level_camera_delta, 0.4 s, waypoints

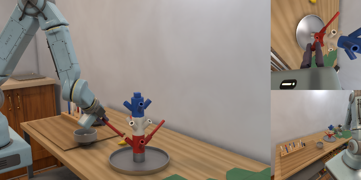R -126 327 1071, 43 72 54, 59 -68 44, 10. Base. Camera 521, 0 20 98, 100 3 0

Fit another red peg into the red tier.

R504504502500500500490 B500500500
